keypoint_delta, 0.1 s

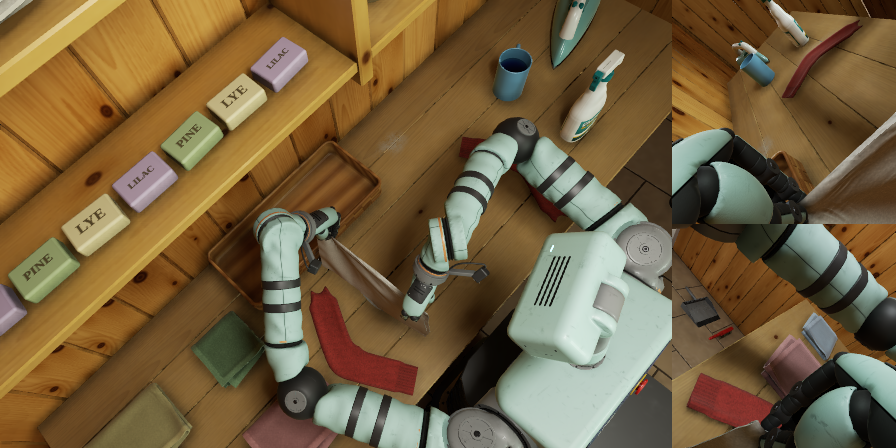R 39 1020 245, 0 100 0, -64 0 -77, 0, tips 12 31 104, 17 41 105, 3 40 106. L -133 1019 419, 0 100 0, -64 0 -77, 0, tips 12 -34 104, 19 -42 105, 3 -40 105. Base. Camera 2059, -11 91 39, 99 12 0

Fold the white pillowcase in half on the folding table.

R524522525502500500502500500t505533482i498480488m501487492 L524522526t505468481i497522487m502512493 B500500500
